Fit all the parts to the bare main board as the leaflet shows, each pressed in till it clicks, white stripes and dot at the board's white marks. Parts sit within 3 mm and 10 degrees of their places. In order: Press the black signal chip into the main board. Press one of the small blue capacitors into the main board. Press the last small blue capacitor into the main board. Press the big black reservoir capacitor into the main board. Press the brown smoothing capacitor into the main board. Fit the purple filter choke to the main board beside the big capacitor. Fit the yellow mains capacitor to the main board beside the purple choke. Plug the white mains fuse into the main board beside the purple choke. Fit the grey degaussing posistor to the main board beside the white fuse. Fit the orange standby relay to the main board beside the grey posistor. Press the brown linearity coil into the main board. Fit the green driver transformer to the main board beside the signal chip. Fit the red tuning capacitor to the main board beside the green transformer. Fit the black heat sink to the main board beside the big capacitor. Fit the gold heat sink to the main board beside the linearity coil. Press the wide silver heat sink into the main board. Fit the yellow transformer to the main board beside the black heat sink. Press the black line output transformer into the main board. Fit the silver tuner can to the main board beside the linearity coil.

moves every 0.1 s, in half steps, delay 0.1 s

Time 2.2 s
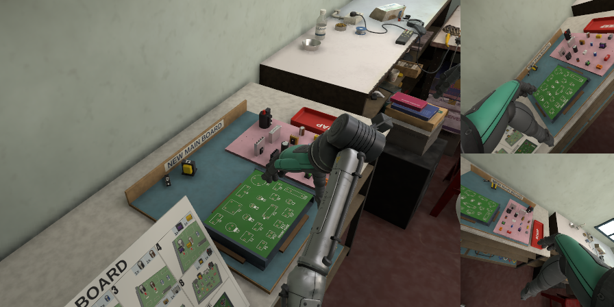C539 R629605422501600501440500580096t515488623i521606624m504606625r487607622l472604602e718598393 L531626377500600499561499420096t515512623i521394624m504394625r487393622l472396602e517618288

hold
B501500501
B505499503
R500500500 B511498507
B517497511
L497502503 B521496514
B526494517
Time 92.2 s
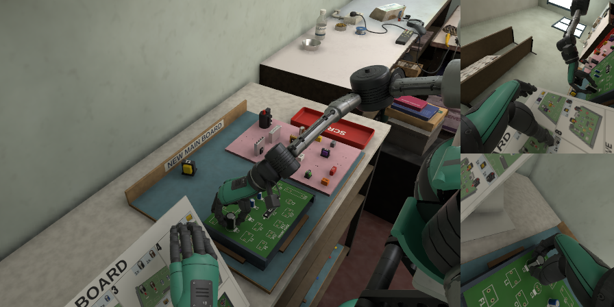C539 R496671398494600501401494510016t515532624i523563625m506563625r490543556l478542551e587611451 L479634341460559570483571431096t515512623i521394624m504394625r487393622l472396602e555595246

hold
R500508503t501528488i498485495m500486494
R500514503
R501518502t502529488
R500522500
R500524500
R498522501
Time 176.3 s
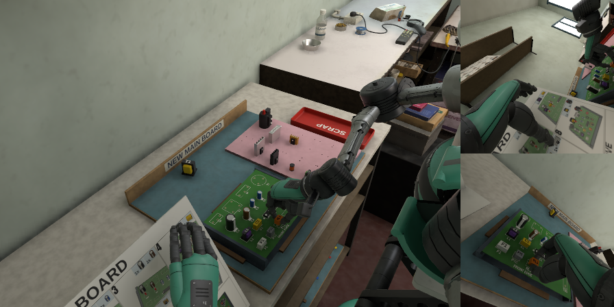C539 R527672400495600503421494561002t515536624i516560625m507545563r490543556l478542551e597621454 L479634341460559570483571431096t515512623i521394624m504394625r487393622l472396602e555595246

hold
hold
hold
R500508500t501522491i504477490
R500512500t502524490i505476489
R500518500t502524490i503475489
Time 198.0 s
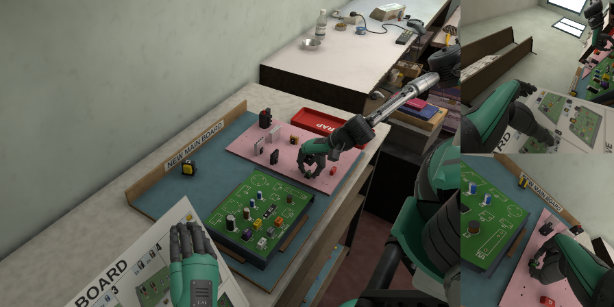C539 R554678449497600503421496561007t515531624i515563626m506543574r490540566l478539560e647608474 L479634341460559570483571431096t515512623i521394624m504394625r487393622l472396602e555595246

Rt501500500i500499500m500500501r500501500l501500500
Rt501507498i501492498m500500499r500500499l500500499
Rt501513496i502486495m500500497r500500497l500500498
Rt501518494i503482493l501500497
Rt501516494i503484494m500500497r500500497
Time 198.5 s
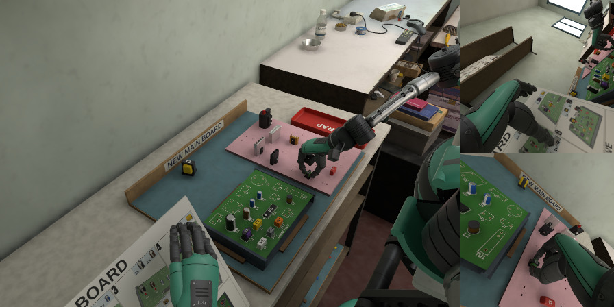C539 R554678449497600503421496561004t515533624i516560625m506544573r490540565l479539559e647608474 L479634341460559570483571431096t515512623i521394624m504394625r487393622l472396602e555595246

Rt501516495m500500497r500500497l501501497
Rt501515495i502485495m500500497
Rm500500497r500500497l500500498
R500498500t502517494i503483494m500500497r500500497l500500498
R500490500t502518494i503483493m500500497l500500498
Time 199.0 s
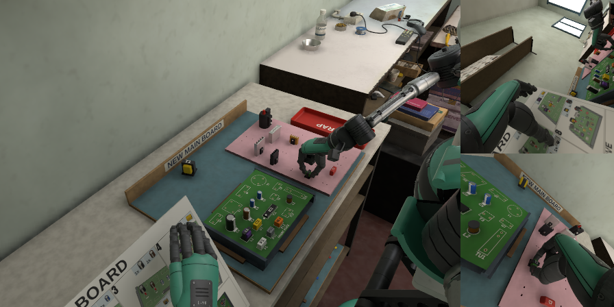C539 R554678449497600503421496561003t515534624i516559625m506544568r490540560l479540555e647608474 L479634341460559570483571431096t515512623i521394624m504394625r487393622l472396602e555595246

R500478500m500500497r500501498l500501498
R498466497m500500497r500501498
R490458490e488486507
R477456479m500501498r499501499l500501499
R461460464
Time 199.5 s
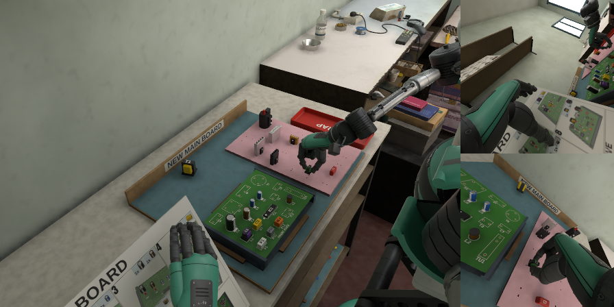C539 R553671448497600503421496561003t515534624i516559625m507544564r490541557l479540552e646606475 L479634341460559570483571431096t515512623i521394624m504394625r487393622l472396602e555595246

R443470450499500498500
R433482440r500502499l500501499
R428490436e399524480
R434498437e404520474
R441502444e416518470
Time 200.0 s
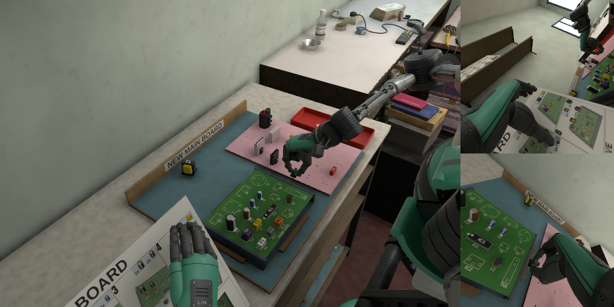C539 R539665436498600503421497561003t515534624i516559625m507545563r490543556l478542551e626611473 L479634341460559570483571431096t515512623i521394624m504394625r487393622l472396602e555595246

R448506454
R458508464500500500500
R470512473
R484516485
R496516495
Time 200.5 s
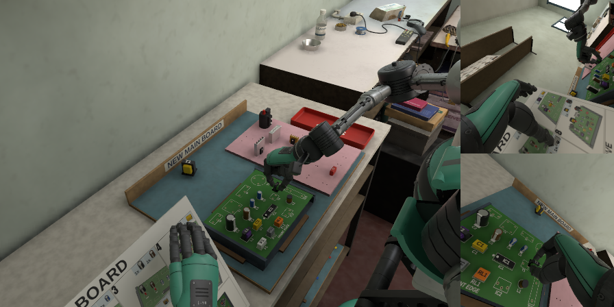C539 R526667425499600503421497561003t515534624i516559625m507545563r490543556l478542551e610615466 L479634341460559570483571431096t515512623i521394624m504394625r487393622l472396602e555595246

hold
hold
hold
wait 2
R500504500500502500500
R501506502
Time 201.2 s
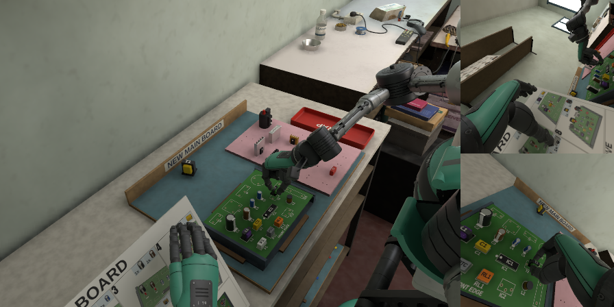C539 R526669424498600503421497561003t515534624i516559625m507545563r490543556l478542551e609616465 L479634341460559570483571431096t515512623i521394624m504394625r487393622l472396602e555595246

R501508502498504501500
R501508502
R501508502
R500506500
R500504500
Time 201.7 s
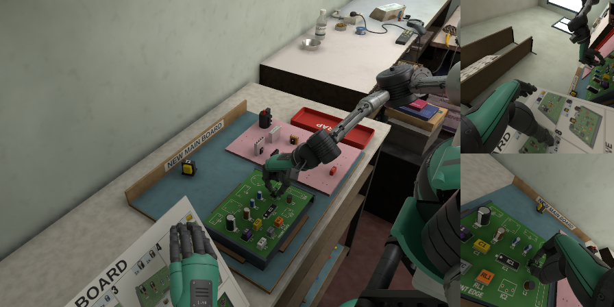C539 R526671424498600502422497563003t515534624i516559625m507545563r490543556l478542551e610617465 L479634341460559570483571431096t515512623i521394624m504394625r487393622l472396602e555595246

R500502500
hold
Rt503518493
R500500500
hold
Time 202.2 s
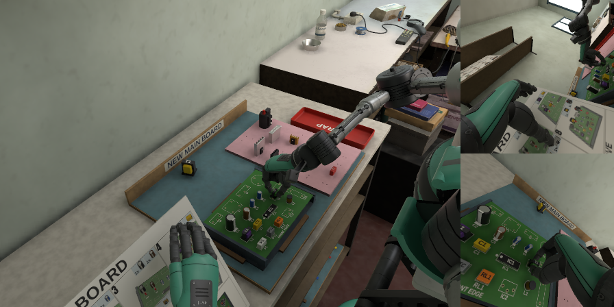C539 R526672424498600502422497563003t515534624i516559625m507545563r490543556l478542551e610618465 L479634341460559570483571431096t515512623i521394624m504394625r487393622l472396602e555595246

R500500500
hold
hold
R500506500t503523491i504477490
R500510500t504525490i505475488
R500514500i504474488
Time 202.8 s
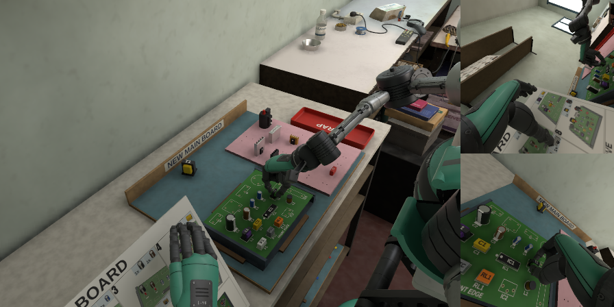C539 R526672424498600502422497563003t515534623i516559625m507545563r490543556l478542551e610618465 L479634341460559570483571431096t515512623i521394624m504394625r487393622l472396602e555595246

R500516500t504526490
R502520499
R502524499
R500524500e498502497
hold
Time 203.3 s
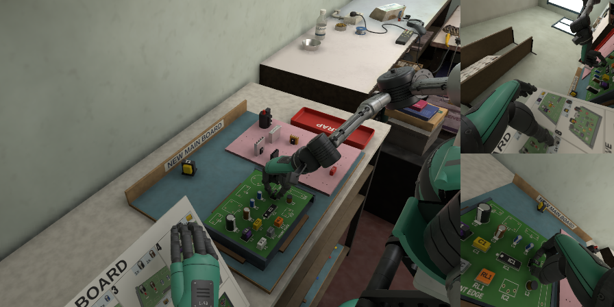C539 R526673424497600503422496563003t515534624i517558625m507545563r490543556l478542551e610619464 L480634341460559570483571431096t515512623i521394624m504394625r487393622l472396602e555595246

hold
hold
R500512500
R500506500
R500500500t503526489
R502498499
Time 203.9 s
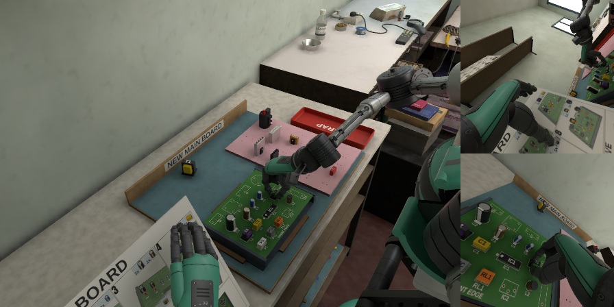C539 R526673424497600503422496563003t515534624i517558625m507545563r490543556l478542551e610618464 L480634341460559570483571431096t515512623i521394624m504394625r487393622l472396602e555595246

R500498500
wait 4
Rt501514496i501487495
R500502500t500501500i500499500
Rt500499500i500501500
R502504499t500499500i500502500
R502502499t500499500i500502500
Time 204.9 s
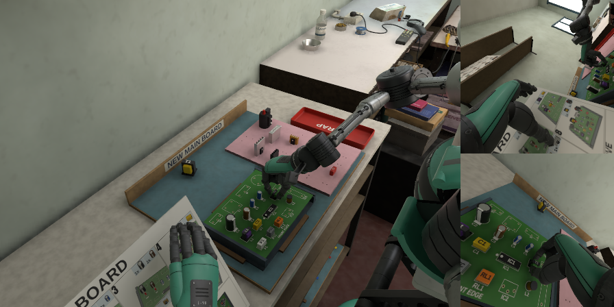C539 R526673424498600502422497563005t514532624i517559625m507545563r490543556l478542551e610618465 L479634341460559570483571431096t515512623i521394624m504394625r487393622l472396602e555595246

R500500500t500498500i500502500
Rt501493500i500508500m500499504r500498504l500498503
R500496500i499508500m500499506r500499503l500499503
R500488500r500498507l501498506
R500478500t500498500i499502500m500500506l500500504
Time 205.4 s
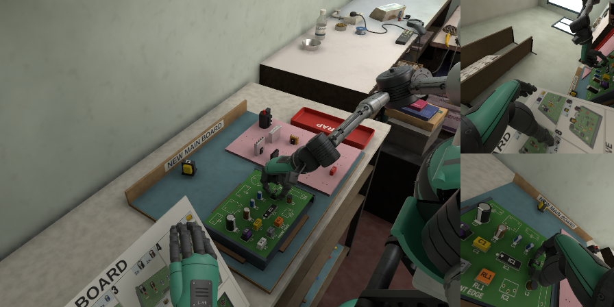C539 R526673424498600502422497563014t515526624i517567625m507544566r490542559l478541553e610618465 L479634341460559570483571431096t515512623i521394624m504394625r487393622l472396602e555595246

R500464500i499500500m500500506r500500504
R501454502r500500502l500500502
R501450502r500500502e493478508
R501456502e492478506
R500472500r500500502l501500501
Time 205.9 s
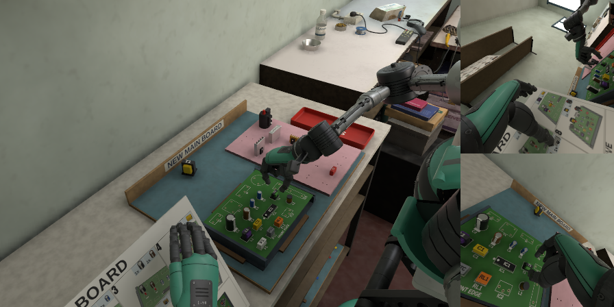C539 R526665424497600502422497563017t515524624i515569625m507544573r490541564l478540557e609615466 L479634341460559570483571431096t515512623i521394624m504394625r487393622l472396602e555595246

Rr500499501
hold
Rl500499501
hold
Rt500496501i500506501m499500504
Rt500485502i500517502m499503521
Rt500473501i503525501m497525543
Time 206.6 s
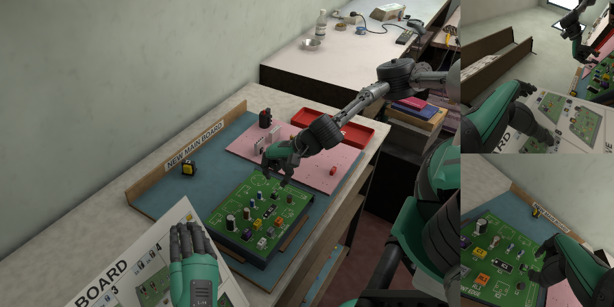C539 R526661424498600502422497563018t515524624i515570625m506544574r490540566l478539559e609613466 L479634341460559570483571431096t515512623i521394624m504394625r487393622l472396602e555595246

Rt500469498i506527499m499549546
Rt500477497i508519498m499558530
Ri506512497m503540510
Rm502520500
hold
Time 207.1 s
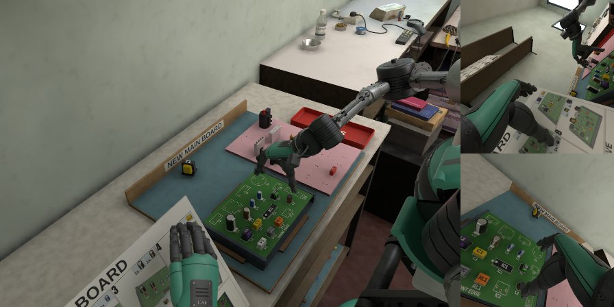C539 R526661424498600502422497563096t515489623i523603625m505600626r490540566l478539559e609613466 L479634341460559570483571431096t515512623i521394624m504394625r487393622l472396602e555595246

R500500500 L500500500
R500502500 L500502500
Re502490496 Le493490500
Re504480492 Le491480502
Re507472490 Le488474501
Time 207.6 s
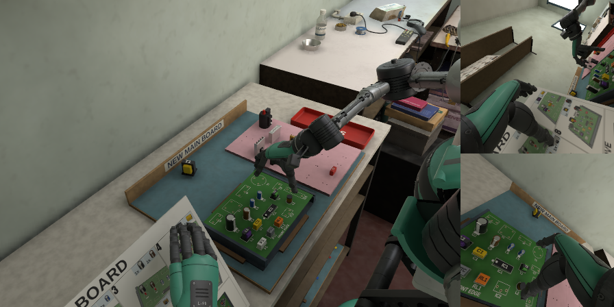C539 R526661424498600502422497563096t515488623i523602626m506606625r490540566l478539559e609613466 L479635341460559570483571431096t515512623i521394624m504394625r487393622l472396602e555594246

Re506474488 Le487474502
Re506472488 Le487472502
Re506474488 Le487472502
R500500500e504476489 L498500501e488476504
Re503482490 L500498500e491480502
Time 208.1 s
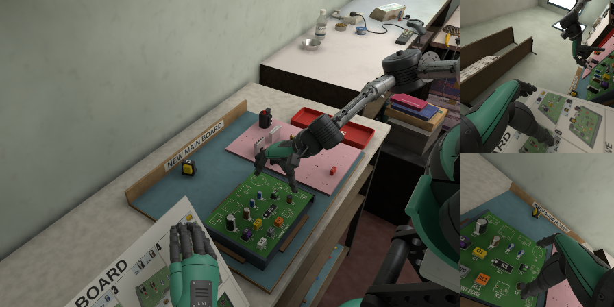C539 R526661424498600502422497563096t515488623i523602626m506606625r490540566l478539559e611605464 L479634341460559571483571432096t515512623i521394624m504394625r487393622l472396602e552587246

R502498499 Le494486502
hold
hold
hold
hold
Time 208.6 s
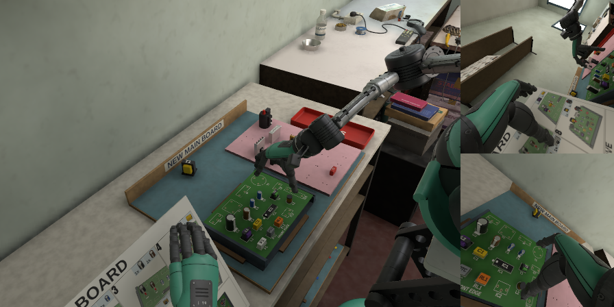C539 R526661424498600502422497563096t515488623i523602626m506606625r490540566l478539559e611603462 L479634341460559570483571431096t515512623i521394624m504394625r487393622l472396602e550584247

hold
R505492504t500503501i500499500m500497500
R513488508t500508501i500494500m500491500
R526486515t500511501i500492499m500488500
R542490524t500512501m500488500
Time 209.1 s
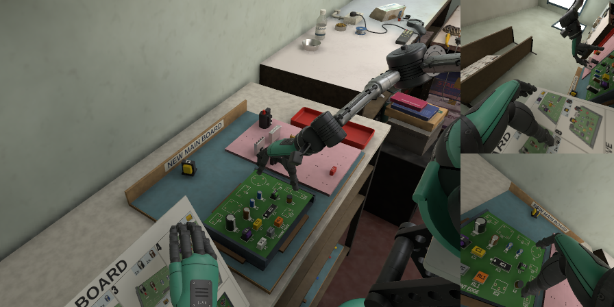C539 R528659425498600502422497563090t515493624i523597627m506600625r490540566l478539559e613602463 L479634341460559570483571431096t515512623i521394624m504394625r487393622l472396602e550584247

R561492535t500511500i501493499m500488500
R574494543500498500500t500511500i501489500m500488500e579478533
R583496548t500511500i500487500m500488500e592470534
R588498552500498500500t500511500i500488500m500488500e602466527
R592502554t500510500i500488500m500488500 L500500500
